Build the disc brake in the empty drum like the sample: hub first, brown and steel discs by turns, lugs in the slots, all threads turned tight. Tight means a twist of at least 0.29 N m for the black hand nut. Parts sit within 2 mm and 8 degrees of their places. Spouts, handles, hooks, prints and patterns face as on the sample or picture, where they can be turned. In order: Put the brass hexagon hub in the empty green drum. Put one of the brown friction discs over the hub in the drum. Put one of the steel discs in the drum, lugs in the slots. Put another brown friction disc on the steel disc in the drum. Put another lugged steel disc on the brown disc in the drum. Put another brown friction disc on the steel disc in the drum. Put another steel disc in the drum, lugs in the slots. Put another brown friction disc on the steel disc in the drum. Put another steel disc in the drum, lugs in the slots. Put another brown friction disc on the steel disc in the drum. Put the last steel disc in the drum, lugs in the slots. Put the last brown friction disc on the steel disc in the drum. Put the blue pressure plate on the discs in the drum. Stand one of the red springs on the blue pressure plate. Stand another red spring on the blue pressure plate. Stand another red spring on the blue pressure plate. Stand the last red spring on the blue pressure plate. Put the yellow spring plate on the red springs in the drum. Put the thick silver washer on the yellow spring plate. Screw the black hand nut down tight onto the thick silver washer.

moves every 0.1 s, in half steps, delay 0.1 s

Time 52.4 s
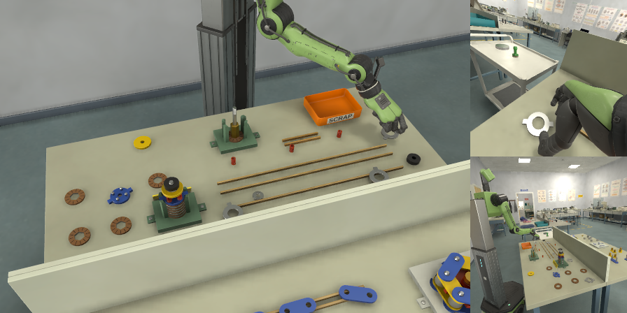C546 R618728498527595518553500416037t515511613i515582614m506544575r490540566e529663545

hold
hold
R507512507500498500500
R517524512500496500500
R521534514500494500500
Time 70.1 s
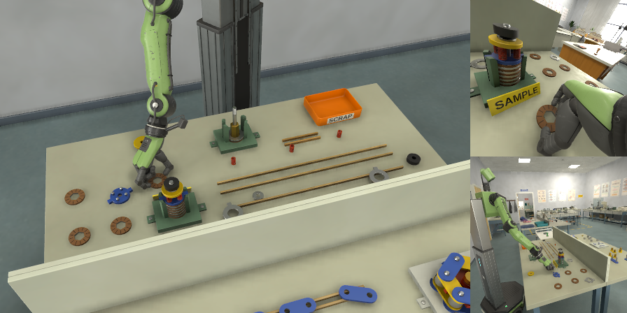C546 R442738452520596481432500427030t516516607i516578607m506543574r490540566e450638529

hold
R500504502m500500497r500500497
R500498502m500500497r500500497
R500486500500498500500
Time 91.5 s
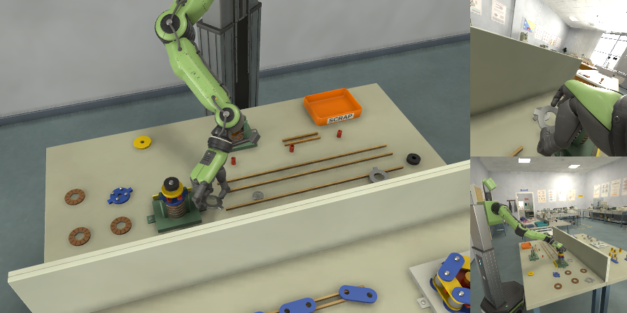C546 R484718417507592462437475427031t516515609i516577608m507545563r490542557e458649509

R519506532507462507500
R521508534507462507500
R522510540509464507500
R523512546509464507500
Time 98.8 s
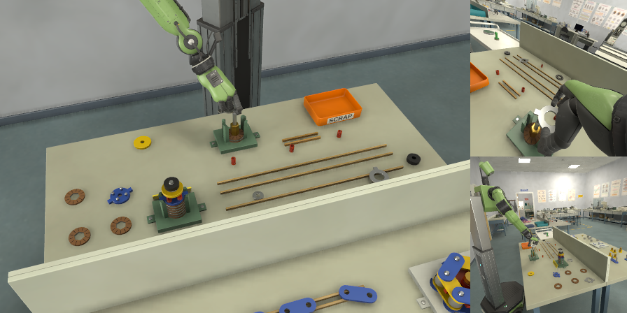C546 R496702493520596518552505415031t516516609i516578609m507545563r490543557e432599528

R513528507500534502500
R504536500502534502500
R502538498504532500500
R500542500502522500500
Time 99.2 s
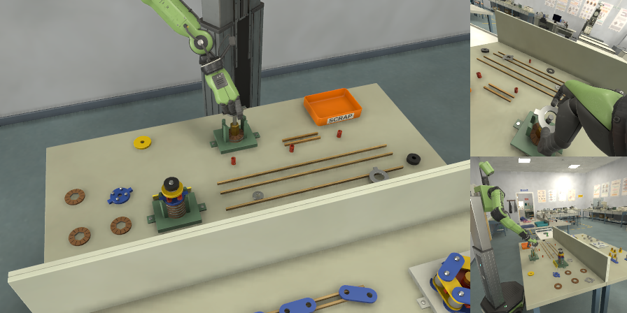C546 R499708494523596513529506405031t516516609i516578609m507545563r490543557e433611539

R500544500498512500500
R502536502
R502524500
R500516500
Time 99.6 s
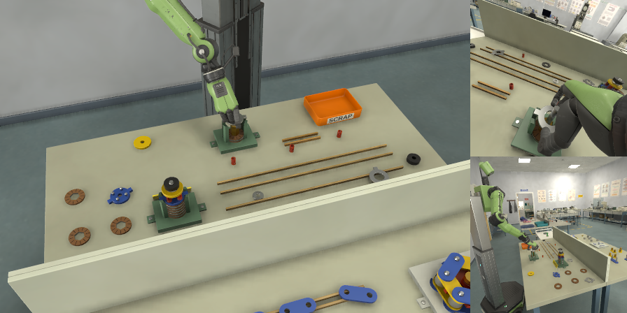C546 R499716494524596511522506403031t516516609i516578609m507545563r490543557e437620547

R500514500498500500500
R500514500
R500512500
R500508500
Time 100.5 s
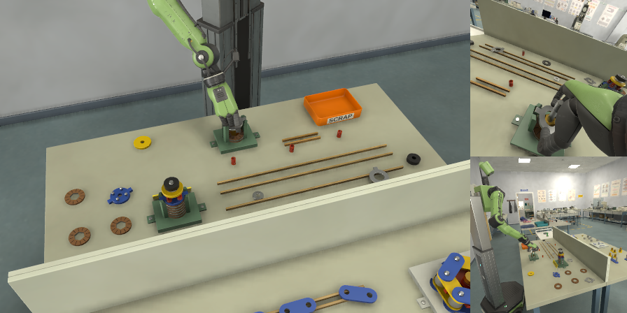C546 R499720494524597510522505402031t516515609i516578609m507545563r490543557e440624550

R500494500t500499503i500502503
R498494502t499497504i499504505
R500492502t500497503
R500490500t500498502i500502502m500499504r500499503
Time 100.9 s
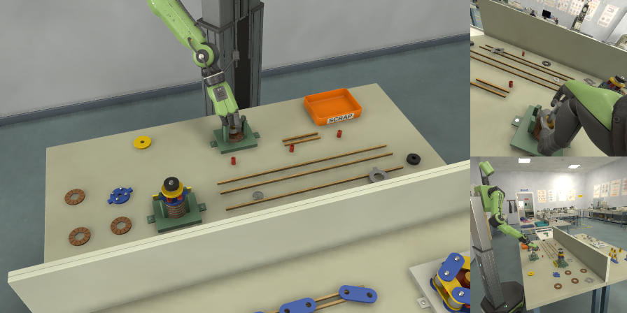C546 R499719494524597510522505403033t516514611i515579612m507545563r490543557e439623549

R500474500500494500500t500498501m500498507r500498506
R500456500500488500500i500501500m500500506r500499505
R500440500500478500500m500500504r500499503
R500436500500470500500r500499502
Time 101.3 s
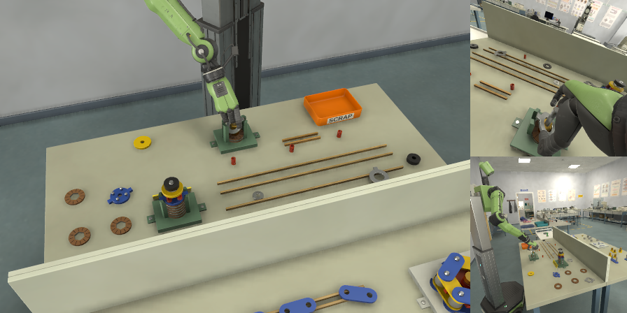C546 R499714494524597511526505403036t515511613i515581614m507543569r490541562e436618546

R500442498500464500500m500500502r500499502
R501454494500464500500m500500502r500499502
R503466474494472505500i500501500m500500503r500500502
R507472449490482505500
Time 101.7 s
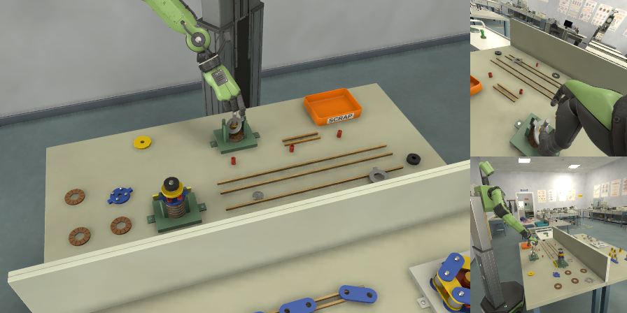C546 R499702493520597516547505412037t515511613i515582614m507544572r490540564e432603532

R508480421484498506500r500500501
R509486403480514506500
R508486395479524508500
R506482395478526506500
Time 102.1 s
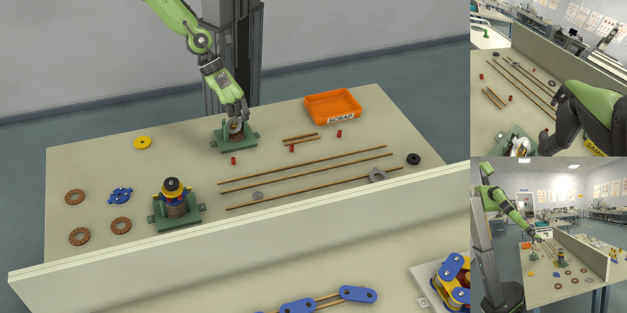C546 R500698479515599507550499413037t515511613i515583614m507544574r490540566e435600523

R504476397480528506500
R502474397480528504500
R502468397480530504500
R500464400480532504500
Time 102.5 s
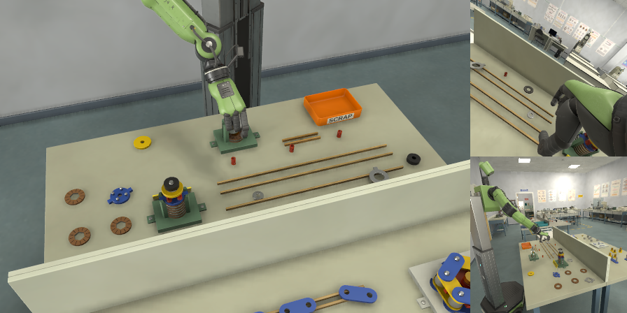C546 R500693457511599491533488406037t515511613i515583614m507544574r490540566e439604520

R498458402482534502500
R497454404484534502500
R495452408484534500500
R493450412486534499500
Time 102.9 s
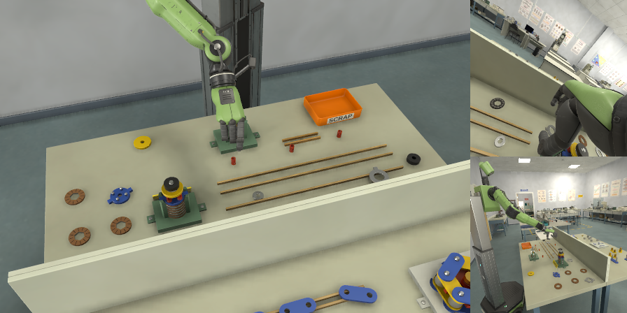C546 R499685437506597477511476403037t515511613i515583614m507544574r490540566e445609516

R490446419488536497500
R488442423488536497500
R487440431490536497500
R486440437491536495500
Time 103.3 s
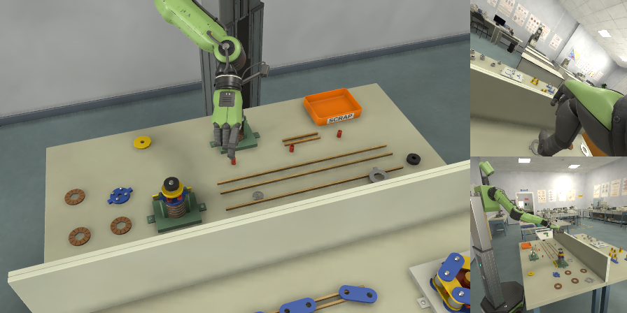C546 R497675420500595468486468406037t515511613i515583614m507544574r490540566e453614512

R485440445493538493500
R483442449495538492500
R484442457495536492500
R482444464497536490500
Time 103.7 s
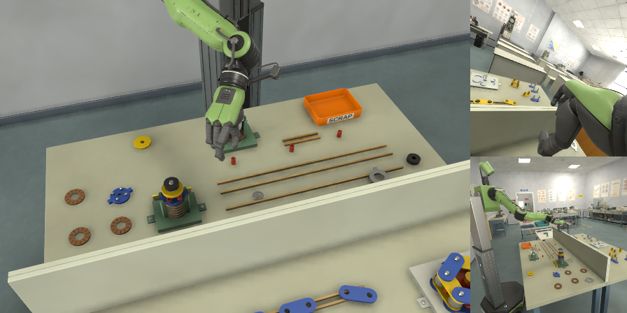C546 R494663408496593464461465415037t515511613i515583614m507544574r490540566e461615506

R485444469499536490500
R486446475501536490500
R490452483501532490500
R493458489501528490500
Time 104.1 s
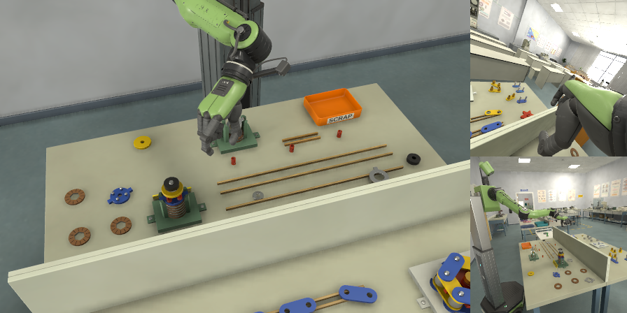C546 R491652401493593465438468428037t515511613i515583614m507544574r490540566e470614500

R493468493501522492500
R496478496501514494500
R498490500502508498500
hold
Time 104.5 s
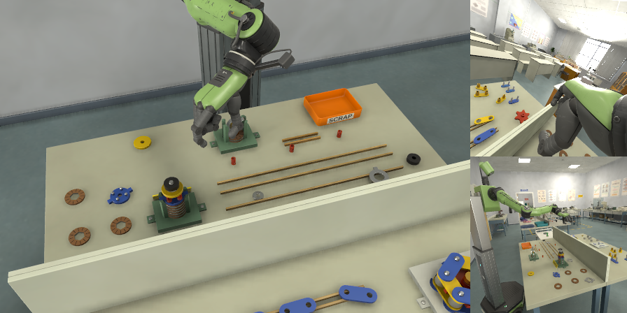C546 R490646399494594467426474439037t515511613i515583614m507544574r490540566e475612496

R500498500500500500500
hold
B500500499
B500500491
B500500475
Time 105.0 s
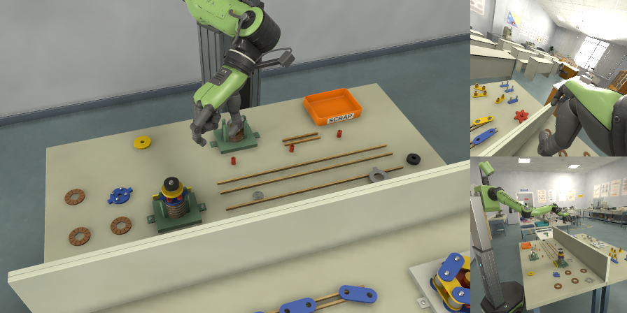C546 R489645399494594467425474439037t515511613i515583614m507544574r490540566e475612496

R496500500 B500500457
B500500442
R494500501 B500500432
R496500502 B500500428
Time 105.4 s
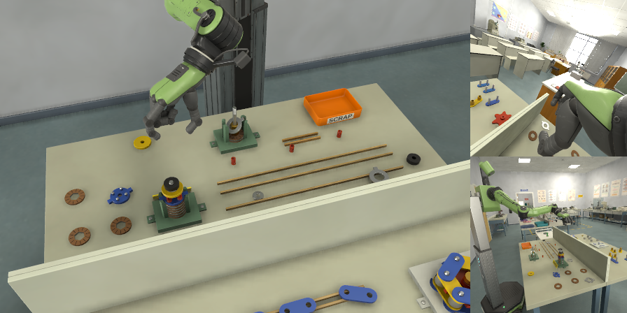C546 R463645404489594468418474450037t515511613i515583614m507544574r490540566e464612501

B500500430
R502498502500500500500 B500500437
B500500448
B500500463
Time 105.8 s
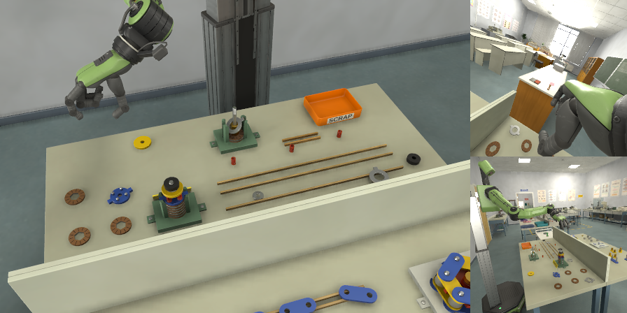C546 R424645419484594471409474466037t515511613i515583614m507544574r490540566e444612513

R504500500 B500500481
hold
R506498499
R504498500
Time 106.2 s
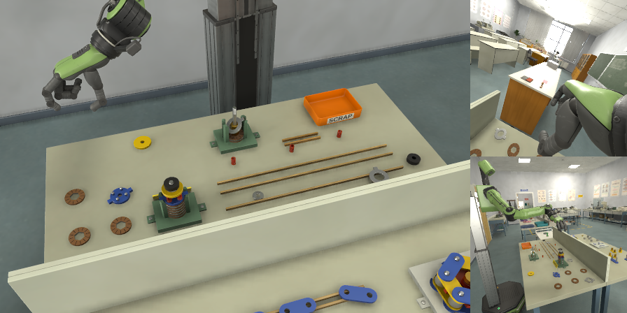C546 R415645423482594472408474471037t515511613i515583614m507544574r490540566e437612519

hold
hold
hold
R500502500
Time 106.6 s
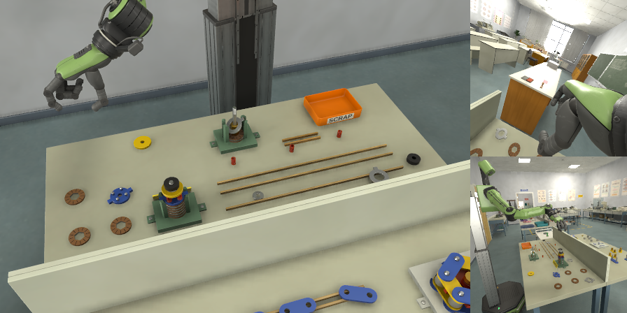C546 R416645423482594472408474471037t515511613i515583614m507544574r490540566e438612518

R502508500e500510500
R502518500e500520500
R500528500e500530500
R500536500e500536500
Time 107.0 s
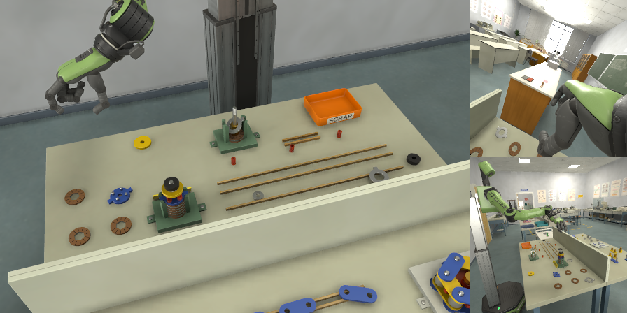C546 R416648423482594472408474471037t515511613i515583614m507544574r490540566e438614518

R500546500e500544500
R502552500e502548500
R502558500e502552502
R502556500e502550502
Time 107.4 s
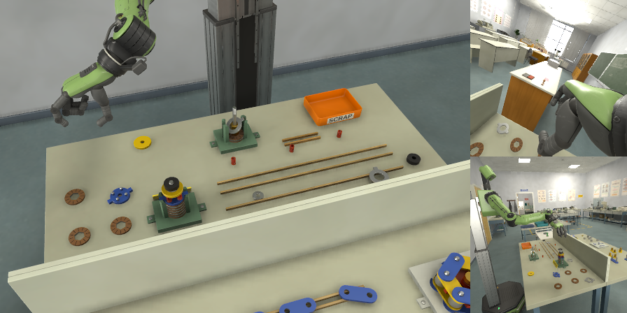C546 R416658423483594472408474471037t515511613i515583614m507544574r490540566e438622518

R500552500e500548500
R500546500e500546500
R500548500e500548500
R502548500e500548500
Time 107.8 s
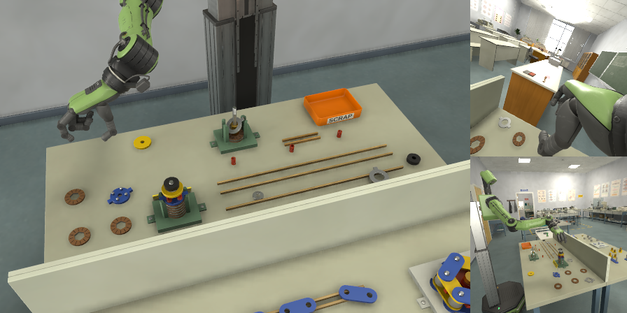C546 R416669423483594472408474471037t515511613i515583614m507544574r490540566e438633519

R502548500e502548500
R502548498e500548500
R500548498e500548500
R500548500e500548500
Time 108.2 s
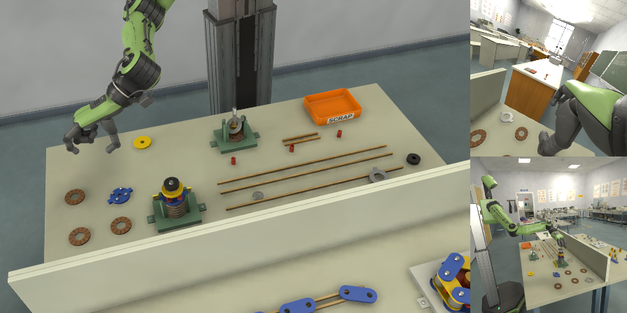C546 R416679423483594472408474471037t515511613i515583614m507544574r490540566e438643519

R502548500e500548500
R502548500e500548500
R502546500e500546500
R500548500e500548500
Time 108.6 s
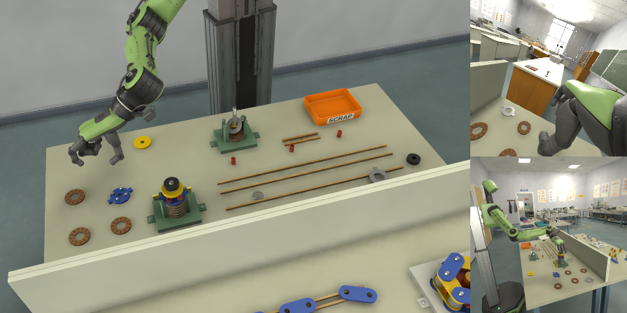C546 R416689423483594472408474471037t515511613i515583614m507544574r490540566e438653519

R500548500e500548500
R500548500e500548500
R502546500e500546500
R502548500e500548500
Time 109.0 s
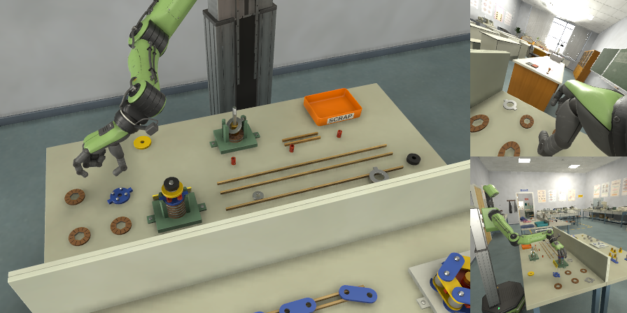C546 R416699423483594472408474471037t515511613i515583614m507544574r490540566e438663519

R502548500e500548500
R500548498e500546500
R500546498e500546500
R500542500e500546498
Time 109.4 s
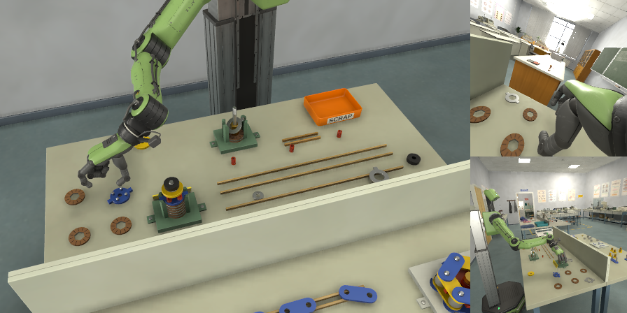C546 R416708423483594472408474471037t515511613i515583614m507544574r490540566e438673519

R502534500e500542498
R502524500e500528498
R500514500e500516500
hold
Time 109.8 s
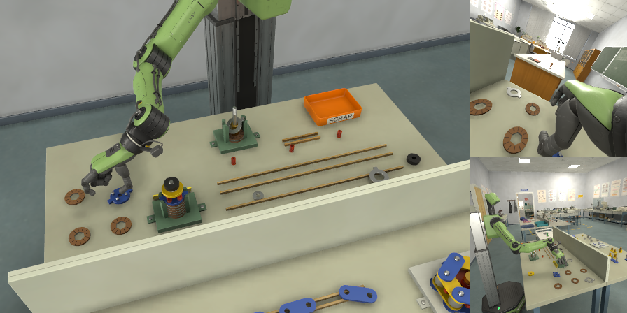C546 R416715423482594472408474471037t515511613i515583614m507544574r490540566e438681518

hold
hold
hold
R500510496499504494500
R499520490499510488500
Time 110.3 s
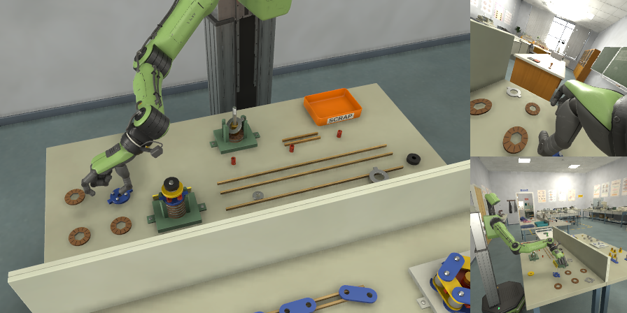C546 R416715423482594472408474471037t515511613i515583614m507544574r490540566e438682518

R502532484498516480500
R508538481498520476500
R516540480499520474500
R521538484500518476500
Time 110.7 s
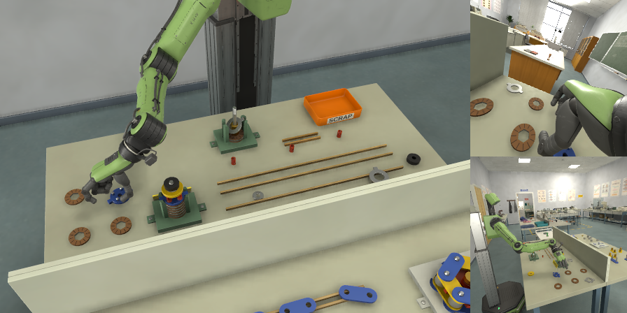C546 R416721420491596472403485481037t515511613i515583614m507544574r490540566e444682513

R521530488500514482500
R517520492501508488500
R510510497501504494500
R504504500
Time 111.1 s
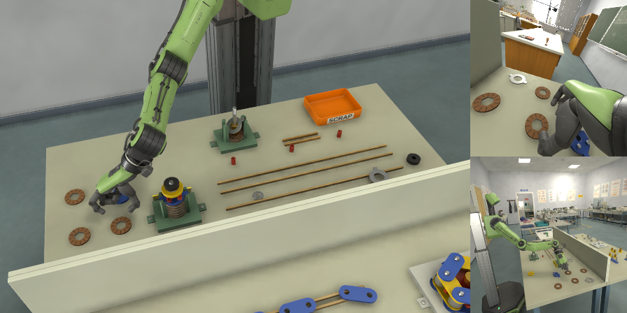C546 R421727417501596473400499491037t515511613i515583614m507544574r490540566e451681507

hold
hold
R502500500500500500500
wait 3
R501510492500492500500
R502522482500482500500
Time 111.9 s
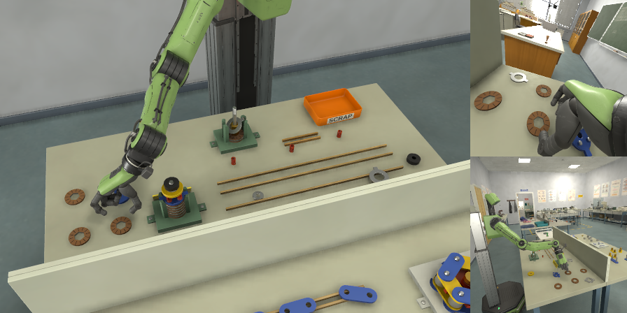C546 R421728417502596473400500491037t515511613i515583614m507544574r490540566e452681507

R504532478500478500500
R502536482500480500500
R501532490498488500500
R502524496498494500500
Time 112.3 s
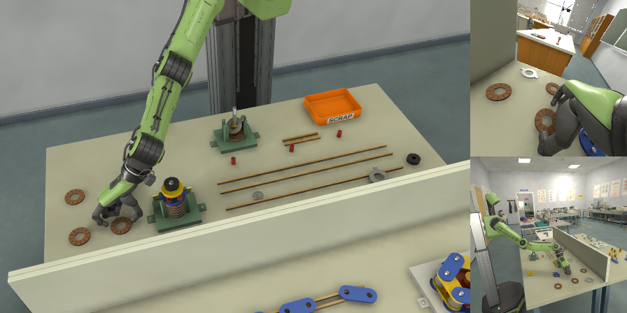C546 R422735413506596474403500477037t515511613i515583614m507544574r490540566e455680505

R502512500
hold
R500504502500500500500
hold
Rt500503496i501496494
R500506500t500505494i501495494
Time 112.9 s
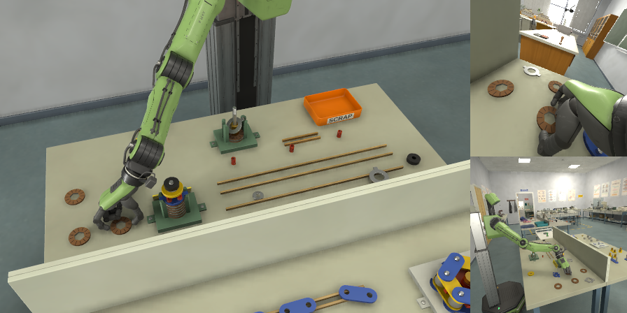C546 R422737413507596474403500476037t516511613i515583614m507544574r490540566e455680505

R500510500i501495495
R500508500500498500500t500504497i500496499
R500508502t500501500i500499500
Rt500503500i500496500m500500498r500500498
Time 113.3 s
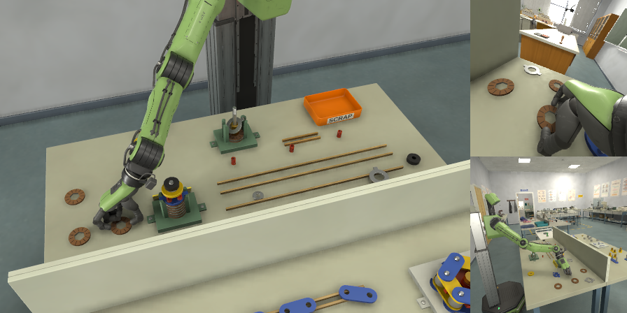C546 R422738413507596473403500475031t516516607i516578608m507544574r490540566e456680505

R500508500500500500500m500500497r500500497
Rt499504500m500500497
R500506502m500500497r500500497
R500500502502502500500m500500497r500500497
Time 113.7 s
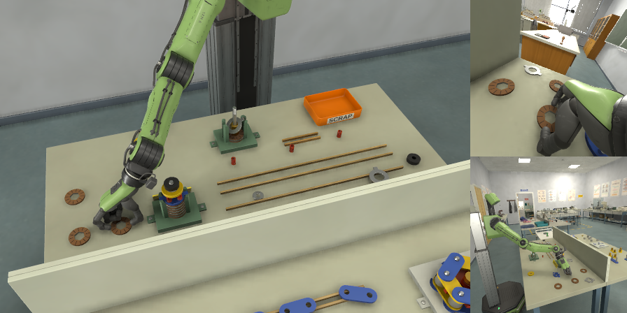C546 R422738413507596473403500475031t516516607i516579608m507544571r490540563e456680505

R498490502502504500500
R500476500500506500500m500500497r500501498
R500462500500508500500
R500460500500508500500i501495498m500500497r500501498
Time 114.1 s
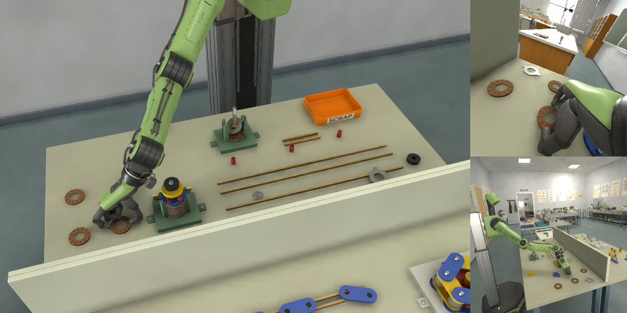C546 R422736413506596474403500477030t515516608i516578608m507544568r490540560e455680505

R500466500500506500500
R500480500
Ri500496499m500501498r500501498
hold
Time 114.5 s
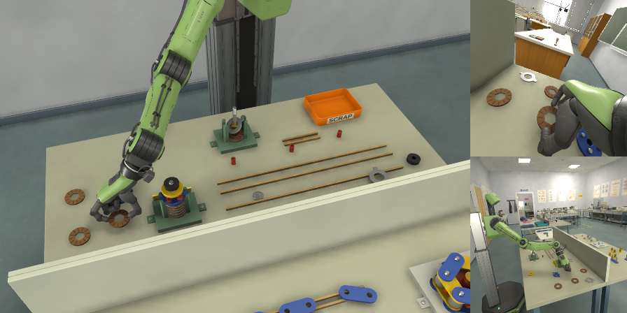C546 R422730413505596473402500481031t515515608i516578608m507544565r490541558e454679505

hold
R500496500
R500488500e500488500
R500476500e500476500
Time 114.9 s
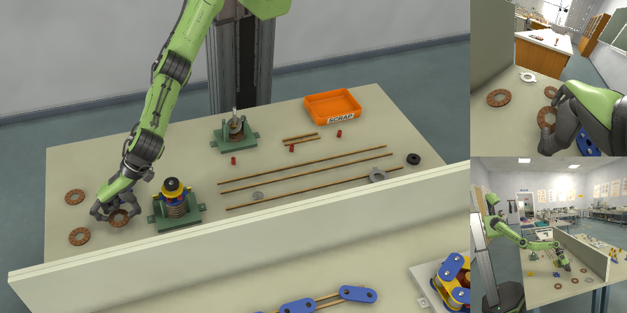C546 R422729413505596473402500481031t515515608i516578608m507545564r490542556e454679505

R502462502t501505498e500464502
R502454502e500458500
R500444502e498454500
R500446500e498452500
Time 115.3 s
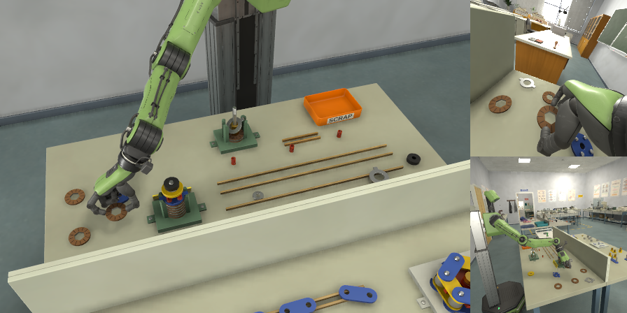C546 R422721413505596473402500481031t516516608i516579608m507545564r490542556e454672505

R500448500e498452500
R500452500e500454500
R500454502t499504499i501494498e500454500
R500454502e500454500
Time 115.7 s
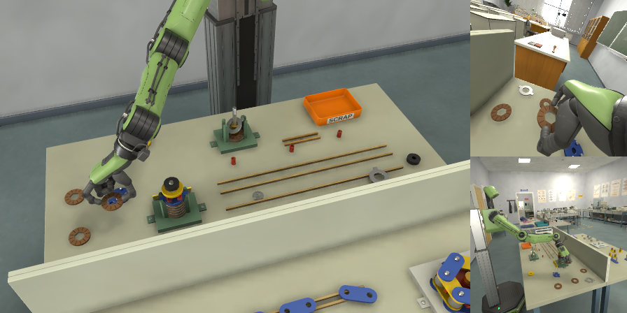C546 R422710413505596473402500481031t516516607i516579608m507545564r490542556e454662505

R500452502e500454500
R500448500e500452500
R500452500e500454500
R500454500e500456500
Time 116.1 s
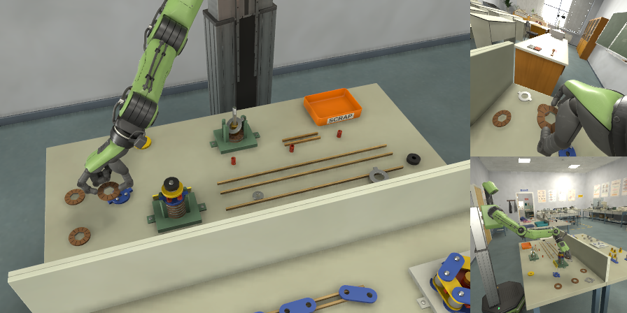C546 R422700413505596473402500481031t516516608i516578608m507545564r490542556e454652505

R500456502e500458500
R500454502e500456500
R500454502e500454500
R502458500e502454500
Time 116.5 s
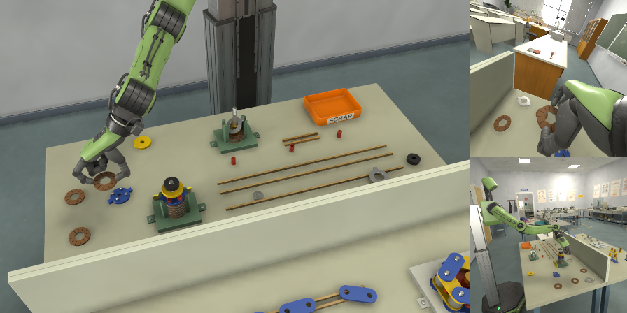C546 R422691413505596473402500481031t516516608i516578608m507545564r490542556e454643505

R502468500e502460500
R500482500e502476500
Re500492502
R500498500
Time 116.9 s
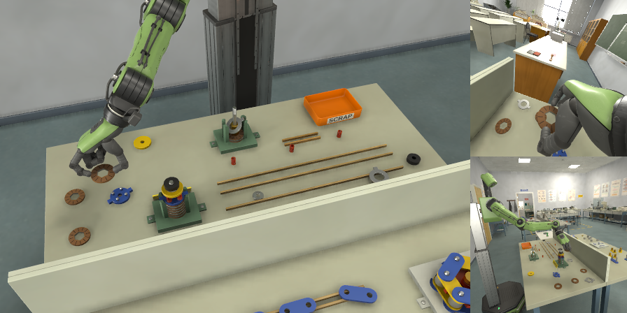C546 R422686413505596473402500481031t516516608i516578608m507545564r490542556e454635505

hold
hold
hold
R512500503498494504500
R525504506497488508500
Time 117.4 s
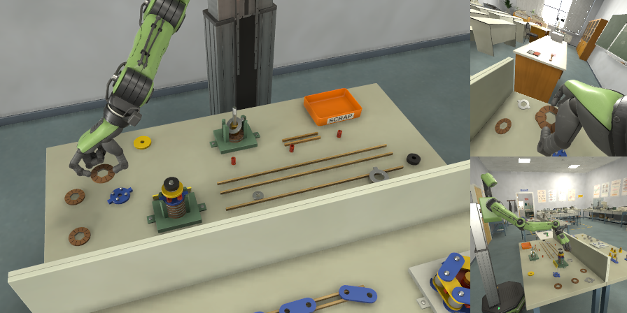C546 R422686413505596473402500481031t516516608i516578608m507545564r490542556e454635505

R544514514495478513500
R558518522495472515500
R574524535497466514500
R581526546499464512500
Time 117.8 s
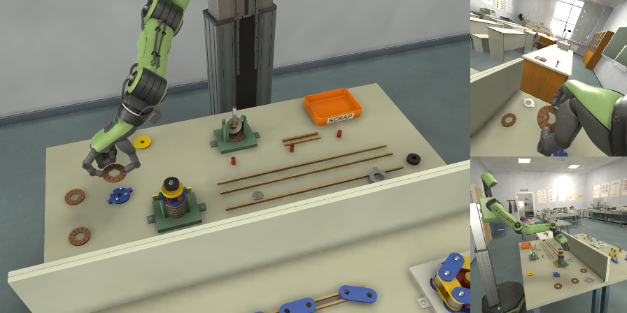C546 R430688415501596471406492468031t516516608i516578608m507545564r490542556e451643512

R586530558501464510500
R587530564501464506500
R585528570500466504500
R582526576502468502500
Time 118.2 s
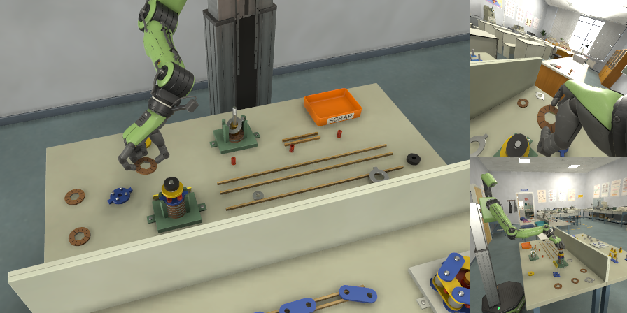C546 R446693427501596471418484446031t516516608i516578608m507545564r490542556e445652526

R578522581504470500500
R574518583504472500500
R571514587504474498500
R569512592504474496500
